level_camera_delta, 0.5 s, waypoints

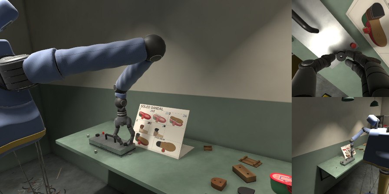R -179 539 1257, 0 100 0, 100 0 2, 28, tips 0 -26 176, 15 24 178, -15 25 178. Base. Camera 620, -2 20 98, 100 8 0

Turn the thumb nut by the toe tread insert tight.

R500506500500469500501t500500500i500500500m500500499 B500500500
